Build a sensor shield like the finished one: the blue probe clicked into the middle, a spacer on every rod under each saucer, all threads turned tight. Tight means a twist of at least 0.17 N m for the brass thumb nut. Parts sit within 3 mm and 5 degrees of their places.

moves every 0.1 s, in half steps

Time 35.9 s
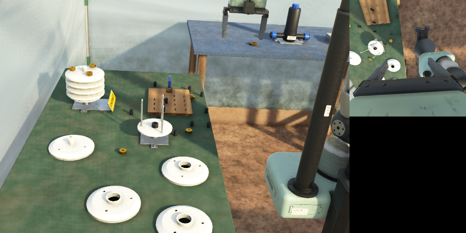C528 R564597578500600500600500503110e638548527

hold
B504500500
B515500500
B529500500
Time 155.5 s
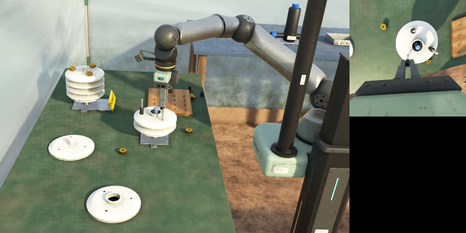C528 R503654561500600500521500598012e571601620

hold
hold
hold
R500526500
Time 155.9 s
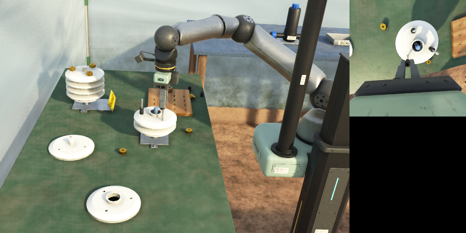C528 R503655561500600500521500598012e571602620

R500550500
R500554500e495524512
R500542500e494522510
R500526500e497514506
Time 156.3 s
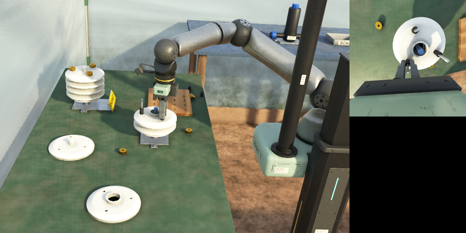C528 R503666561500600500521500598012e569606622

hold
hold
hold
R500500500500500500514
hold
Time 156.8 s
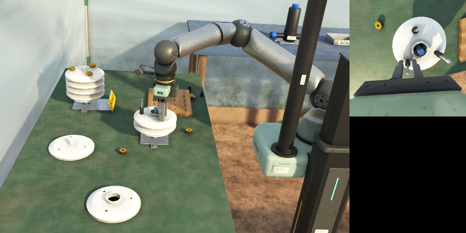C528 R503666561500600500521500598026e569606622

hold
hold
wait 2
R500480500
R500456500
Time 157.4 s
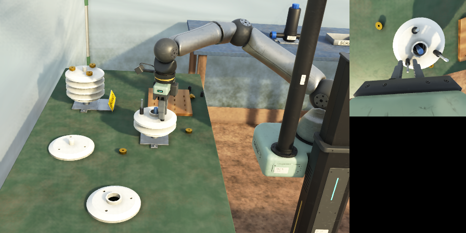C528 R503664561500600500521500598026e570606622

R501432497e507474489
R496422489501498502500e504472479
R485434462500492504500e491476461
R474458434501484506500e477488444
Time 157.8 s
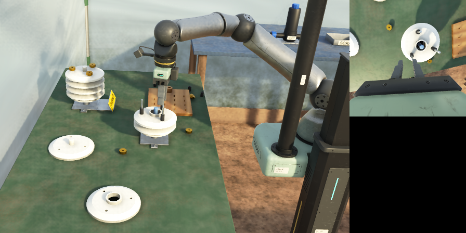C528 R500648555498600500517500599026e570600616

R465490414502478511500e464504433
R461518405503476512500e462516430
R461532400501474513500e462524430
R461538400499474514500e464528433
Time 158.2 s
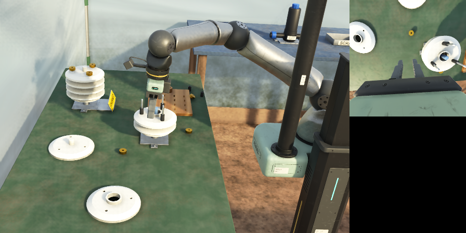C528 R493651537490600500501500600026e562603601

R462540402499472514500e468530433
R462540402499472514500e472532431
R462540402496472514500e474534432
R460540403496470514500e479536431
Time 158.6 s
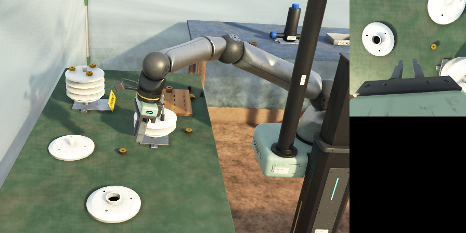C528 R485659515481598496480500598026e555610586

R460540403496472514500e483536427
R461540400495472515500e485542426
R460540403494474513500
R461540405495476512500
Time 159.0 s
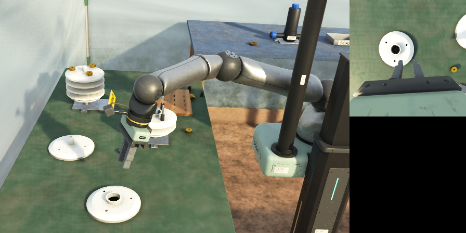C528 R475669491473595487457500590026e552619568

R466536416494480510500
R471532429495484507500
R480530456497490506500
R490526475498494504500
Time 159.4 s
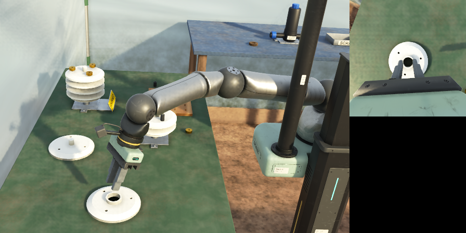C528 R470676478470594482448500585026e553626552

R494516494
R498506497
hold
R498500501
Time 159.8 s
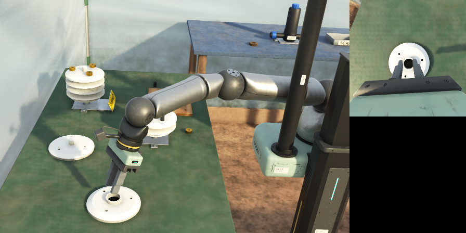C528 R470678477470593481447500585026e553627551

hold
hold
hold
R500500500500500500531
hold
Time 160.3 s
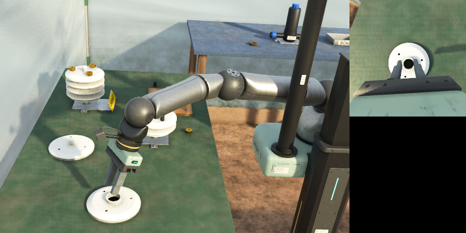C528 R470678477470593481447500585047e553627550

hold
hold
R501506502
R502516503
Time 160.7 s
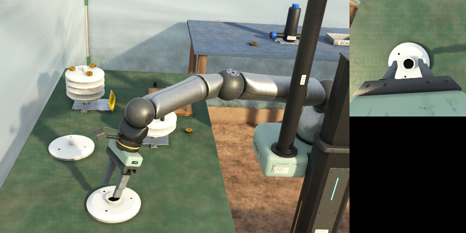C528 R470679477470593481447500585057e553628551

R502528503e495514512
R501534502e494522510
R500532500
R500524500
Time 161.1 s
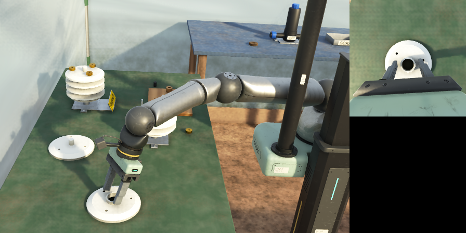C528 R470685478470593481447500585057e552631553

R503514501
R501506502
hold
hold
hold
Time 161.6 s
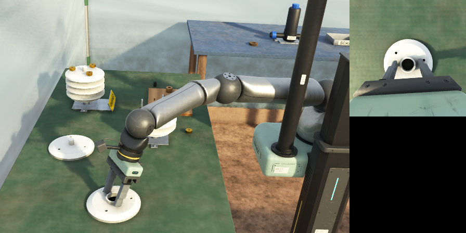C528 R470687478470593481447500585057e551632553

R500500500500500500460
R500500500500500500460
R500500500500500500460
R500500500500500500490
R500500500500500500490
R500500500500500500490
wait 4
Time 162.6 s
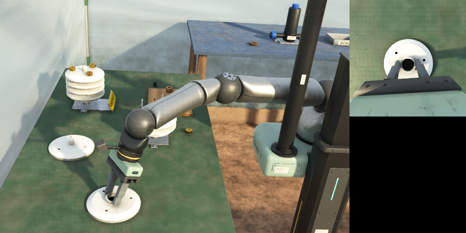C528 R470687478470593481447500585042e551632553

R501478502
R502454508500504500500
R509438532500512500500
R514434557500522500500
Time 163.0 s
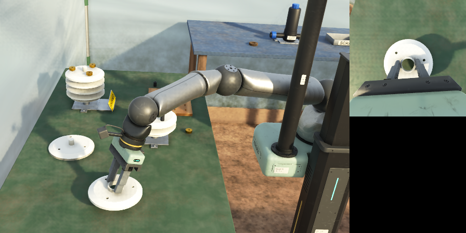C528 R471677483468593483453500588042e552626557

R519436581500530500500e501446585
R525442596500534500500e505448596
R527450602500538500500e513446594
R529452606502540499500e519446586
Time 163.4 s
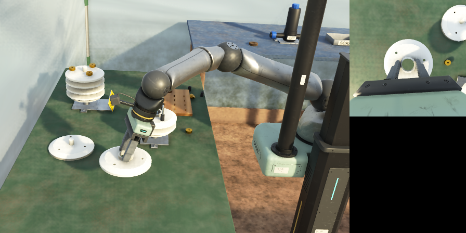C528 R477664503464593492479500598042e553614577

R529454606501542497500e524450578
R529454606499542498500e530448573
R528454604500542500500e533450566
R528454604502544499500e535456561
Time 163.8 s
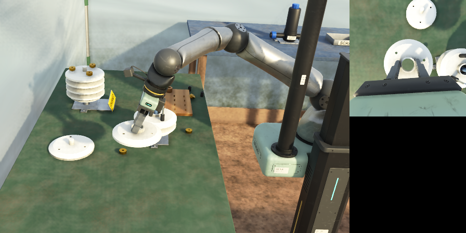C528 R483654527464593504511500599042e559603594

R528456604499544498500
R529456606499544498500
R529454606502542499500e545458550
R528456604502540499500e544466548
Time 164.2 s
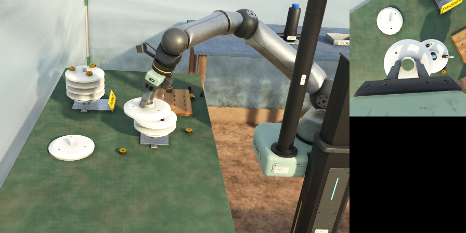C528 R489646547467593514538500592042e569593606

R527464607500536500500e548470551
R528478604500532500500e548474551
R523510584500526500500e532490544
R516540556500518500500
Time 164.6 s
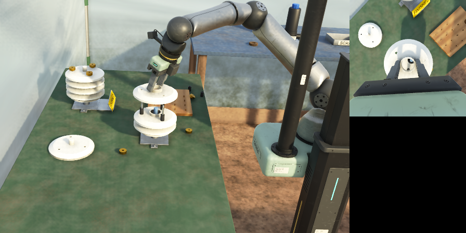C528 R495643570471593522561501579042e578588617

R507550528502510499500
R502540508
R499522498
R500506500
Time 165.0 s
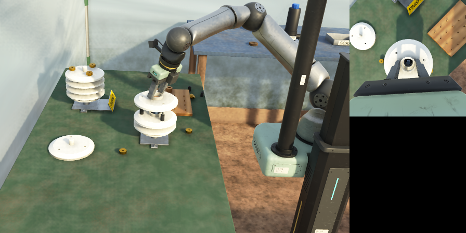C528 R495650572472593523563500577042e578590619

R500500500
hold
hold
R500504500
R500508500
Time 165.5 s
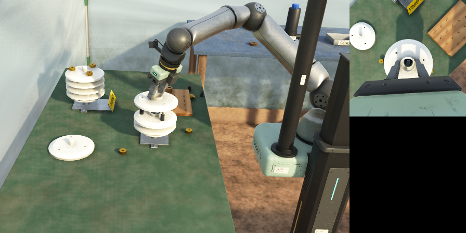C528 R495651572472593523563500577042e578590619

R500510500
R500510500
R500510500e497510506
R500510500
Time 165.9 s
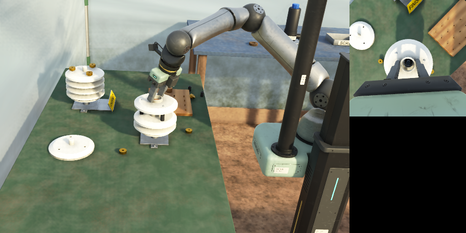C528 R495653572472593523563500577042e578591620

R500512500
R500512500
R500512500
R500510500
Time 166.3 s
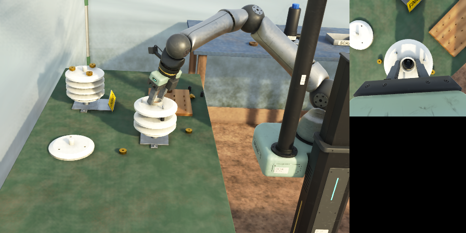C528 R495656572472593523563500577042e577592620

R500510500
R500510500
R500510500
R500512500
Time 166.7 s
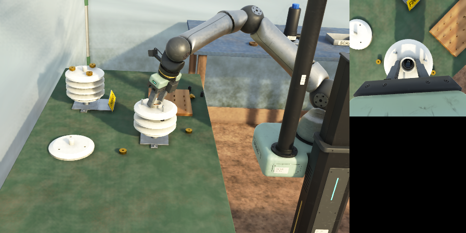C528 R495658572472593523563500577042e577593620

R500512500
R502510499
R502508499
hold
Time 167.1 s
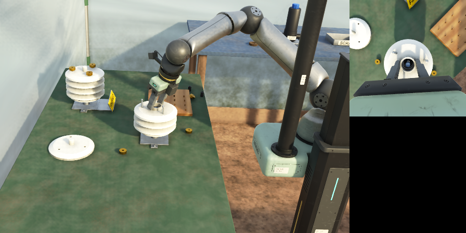C528 R495660572472593523563500577042e576593621

hold
R500500500500500500512
hold
hold
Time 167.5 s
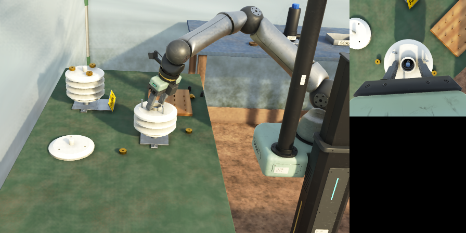C528 R495660572472593523563500577054e576593621

hold
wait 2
R500478500
R500454504e510488501
R509434516499498498500e522482510
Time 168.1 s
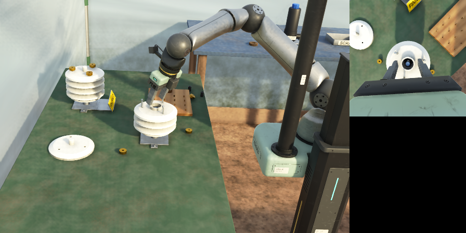C528 R496654573472593523563500578054e577592620

R518432536497496495500e536476523
R535458565494496494500e553482548
R549494589494494494500e566498570
R553522601493492492500e570512577
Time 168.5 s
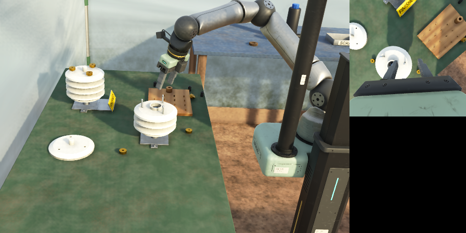C528 R503647586475595519560500580054e589589630

R555536600494492490500e569520576
R555540600494492490500e567528572
R555540600494490490500e567532568
R553542601493490488500e567534561
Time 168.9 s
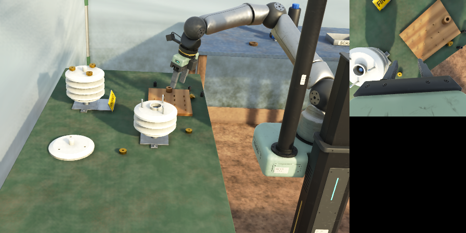C528 R516656611481598512554500584054e604594647

R552542599493490488500e565536553
R554542598493490488500e564536546
R554540598494492490500e563536542
R555540600496492489500e560536537
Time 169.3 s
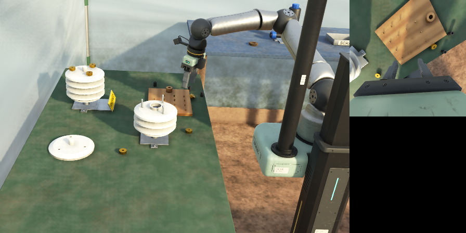C528 R528665632489599505548500588054e618602657

R555540600496490489500e557536532
R555540600496492489500e554534526
R554540598496492489500e550534522
R547538590497494490500e542530517
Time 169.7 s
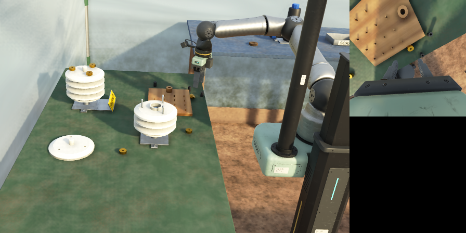C528 R540674654497600501541500591054e631610664

R540534574496496493500e533526513
R528530549498496497500
R516528528501498497500
R504518511
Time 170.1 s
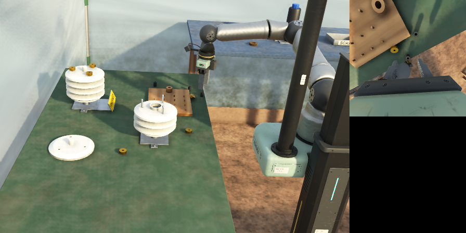C528 R546680664500600500540500592054e636615666

R499506503
R500502500
hold
hold
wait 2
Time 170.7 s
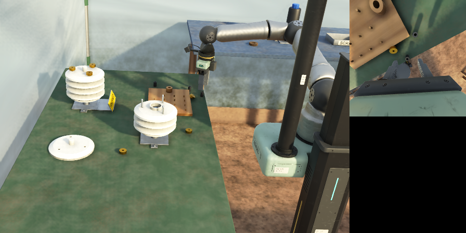C528 R545681664500600500540500592054e636615666

R499510498500500500472
R499524498
R500532500
R500534500e499522505
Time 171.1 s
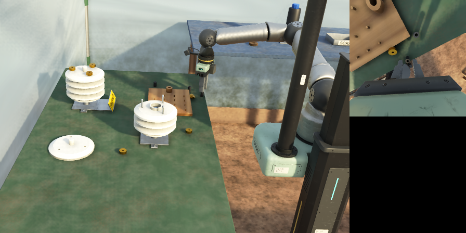C528 R545685664500600500540500592026e635617666

R500528500
R498518501
R500508500
hold
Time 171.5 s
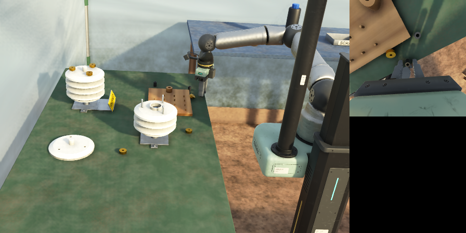C528 R545690664500600500540500592026e635620667

hold
hold
R500500500500500500474
hold
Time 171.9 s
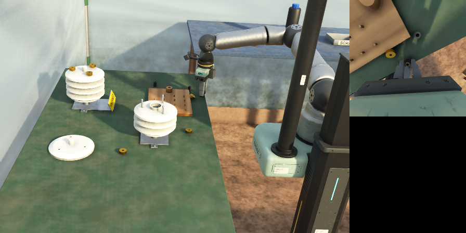C528 R545690664500600500540500592012e635620667

hold
hold
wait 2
R494480494500498500500
R487462482
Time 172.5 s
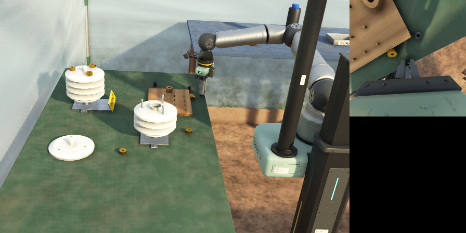C528 R545687663500600500539500592012e635619667

R472458456500496500500e472480491
R457460433500494500500e455484489
R445460416500492500500e440480484
R441462409500490500500e430478478
